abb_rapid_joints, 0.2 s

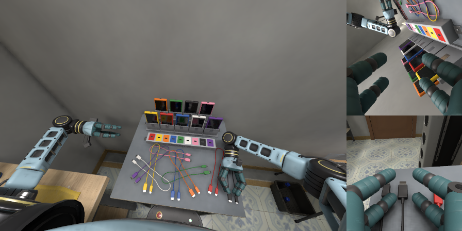R joints 54 41 -92 77 115 -112 -47, 253 -225 38, -94 6 -34, 7 100 0, 20, tips 19 -18 131, 19 18 131, -19 18 131, -19 -18 131. L joints -2 50 8 79 127 -96 -131, 408 323 155, 11 -97 -21, 58 23 -78, 42, tips 19 29 131, 19 -29 131, -19 -29 131, -19 29 131. Torso joints 742. Base. Camera 131 11 620, 66 8 -75, 13 -99 0
T_ROB_R: MoveAbsJ [54.2,41.0,-92.5,76.8,114.8,-112.4,-47.4], vmax, fine, tool0;
T_ROB_R: g_MoveTo 19.9;
T_ROB_R: Set_thumb [18.6,-17.9,130.9];
T_ROB_R: Set_index [18.6,18.2,130.9];
T_ROB_R: Set_middle [-18.6,18.2,130.9];
T_ROB_R: Set_ring [-18.6,-18.3,131.0];
T_ROB_L: MoveAbsJ [-2.0,49.7,7.8,79.5,127.2,-96.0,-131.5], vmax, fine, tool0;
T_ROB_L: g_MoveTo 42.3;
T_ROB_L: Set_thumb [18.6,29.3,130.8];
T_ROB_L: Set_index [18.6,-29.2,131.2];
T_ROB_L: Set_middle [-18.6,-29.2,131.2];
T_ROB_L: Set_ring [-18.6,29.0,131.4];
Set_torso [742.2];
Set_base [0.0,0.0,0.0];

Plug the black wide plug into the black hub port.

T_ROB_R: MoveAbsJ [55.6,40.8,-95.7,76.4,115.9,-110.7,-48.5], vmax, fine, tool0;
T_ROB_R: g_MoveTo 20.2;
T_ROB_R: Set_thumb [18.6,-18.1,131.0];
T_ROB_R: Set_index [18.6,18.2,131.1];
T_ROB_R: Set_middle [-18.6,18.2,131.1];
T_ROB_R: Set_ring [-18.6,-18.5,131.1];
T_ROB_L: MoveAbsJ [-2.0,49.7,7.8,79.5,127.2,-96.0,-131.4], vmax, fine, tool0;
T_ROB_L: g_MoveTo 42.4;
T_ROB_L: Set_index [18.6,-29.3,131.4];
T_ROB_L: Set_middle [-18.6,-29.3,131.4];
T_ROB_L: Set_ring [-18.6,29.3,131.4];
